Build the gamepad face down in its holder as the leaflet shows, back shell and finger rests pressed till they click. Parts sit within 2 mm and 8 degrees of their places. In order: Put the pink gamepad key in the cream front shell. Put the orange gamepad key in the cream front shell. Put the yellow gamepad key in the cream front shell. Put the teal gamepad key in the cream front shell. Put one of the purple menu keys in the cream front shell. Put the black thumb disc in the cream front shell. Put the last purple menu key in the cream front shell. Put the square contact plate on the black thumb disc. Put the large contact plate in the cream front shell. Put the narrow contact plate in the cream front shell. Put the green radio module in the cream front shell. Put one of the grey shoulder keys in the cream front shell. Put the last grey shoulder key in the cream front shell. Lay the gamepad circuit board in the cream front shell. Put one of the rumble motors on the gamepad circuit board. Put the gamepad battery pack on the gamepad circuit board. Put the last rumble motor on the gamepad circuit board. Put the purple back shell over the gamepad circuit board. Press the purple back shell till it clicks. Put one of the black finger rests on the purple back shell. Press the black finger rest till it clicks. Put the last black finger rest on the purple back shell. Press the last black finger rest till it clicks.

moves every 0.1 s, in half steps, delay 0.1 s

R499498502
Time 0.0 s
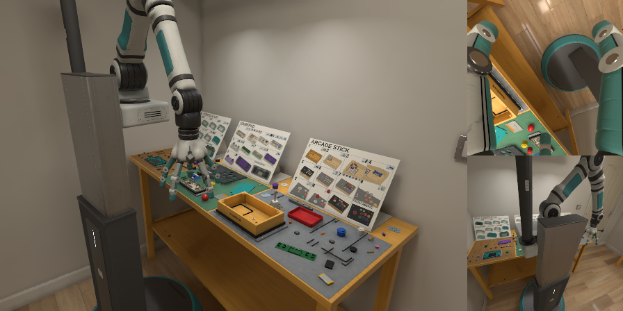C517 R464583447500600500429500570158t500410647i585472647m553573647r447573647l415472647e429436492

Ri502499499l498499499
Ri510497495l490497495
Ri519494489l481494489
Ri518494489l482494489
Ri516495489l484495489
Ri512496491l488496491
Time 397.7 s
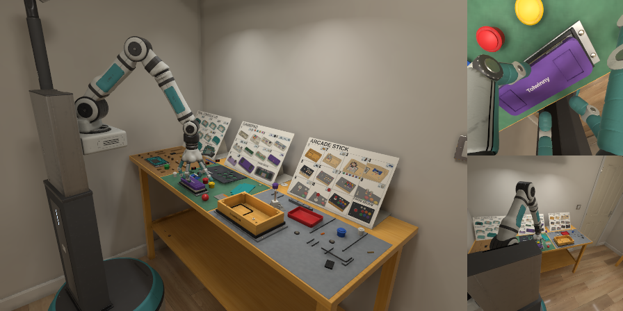C517 R447630576499600500421500438064t500461647i611464631m524533646r477532646l389464630e393481577

R493502506t500511500m493491500r506491500
R493502506t500511500m493491500r507490500
R494502504t500511500m493491500r507490500
R496502505t500504499m498497499r502497499l499500499
R497504503t500517491i499500500m491487493r509488493l501501501
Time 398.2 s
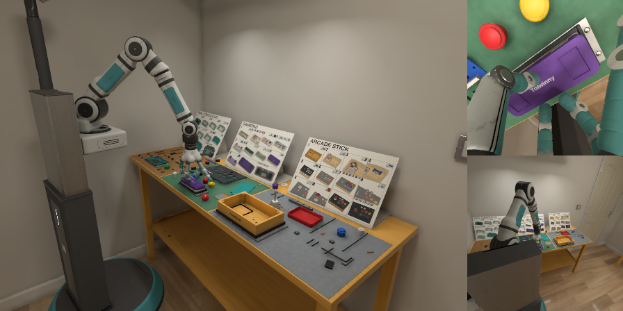C517 R446631578500600500421500438032t500477647i611464631m514520647r486519647l389464630e393481578

Rt500502500i502499498m499498500r501498500l498500498
R498502499t500500502m499499502r501499502l498499498
R497502501t500497502i503499497m501501501r499501501l497499497
R497502501t500516491i499500500m491487492r509487492l500499500
R498502499t500501500i501500499m499499500r501499500l498499498
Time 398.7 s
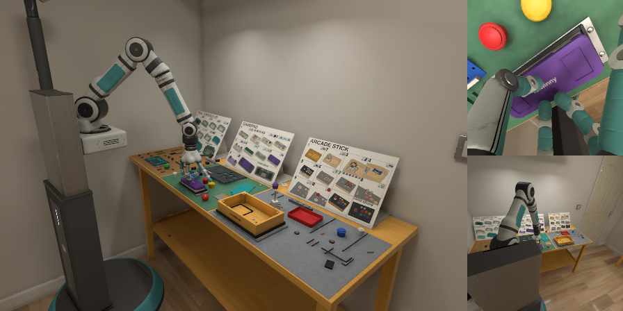C517 R446632578500600500421500438021t500482645i611464631m511516645r489515645l389464631e394481578

R498504499t500507497i501500499m496494497r504494497l500500499
R498506499t500489506i504499496m504507505r495507505l497500497
R498506499
R498506499i503499498r496506503
R498508499i502499498
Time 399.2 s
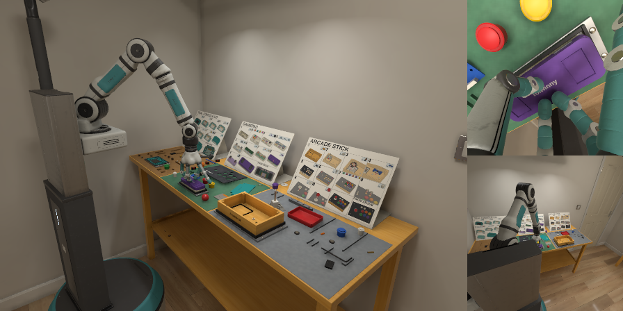C517 R446634578500600500421500438020t500482646i608465633m510515646r489514646l391465633e395482578

R498510499i504499496m501501500
R496514499i503499497
R496518499
R498520499
R498524499t500498501m502501501r499501501
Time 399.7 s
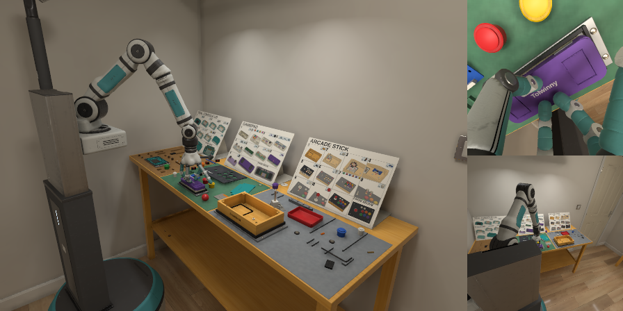C517 R446634578501600500421500438022t500481646i612464630m511516646r488516646l391465633e396483578

R498530499t500501500m500499500r501499500l497498497
R496534499t500506497i496501504m497495498r503496498l499499499
R496538499t500511495i494502505m494491496r506492496l502500502
R496542499t500517490i494502505m491487492r509487492l505502504
R496542499t500516490i494502505m492487492r509488492l507502506
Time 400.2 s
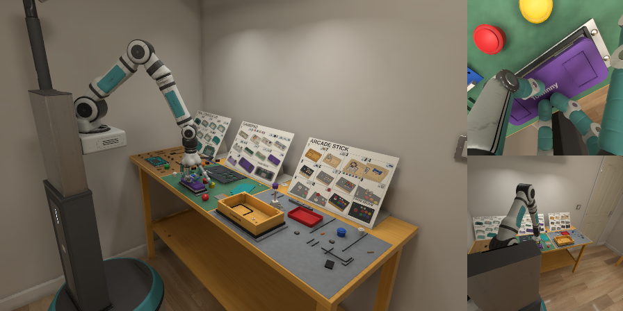C517 R446636578501600500421501438008t500489641i608465633m507510641r492510641l391464633e396484578

R497536501t500508496i494502505m495493497r506493497l506502505
Rt500503499i494502505m496498500r504498500l506502505
Ri494502504l504501503
Rt500502500i495502503m497499501r504499501
Rt500499503i496501502m499502504r502502504
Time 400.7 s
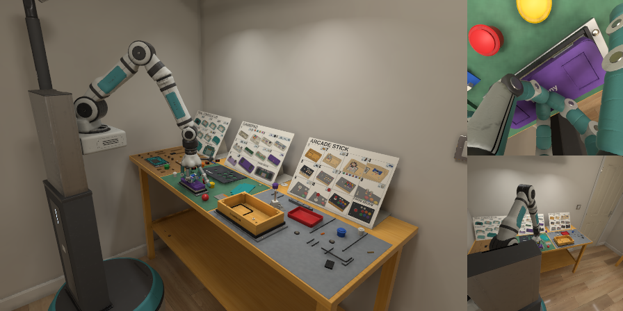C517 R446637578501600500421501438000t500494637i600467640m506504637r494504637l399467639e397485578

Rt500497504i496501503m500505505r500504505l501501501
R496520500t500495505i501500500m501507506r498506506l499500499
R496506500t500490507i508497494m505511508r495511508l493498494
R496496500t500485508i509497493m507515509r492514509l492497494
R496486500t500485507i514496489m508515508r492515508l491497493
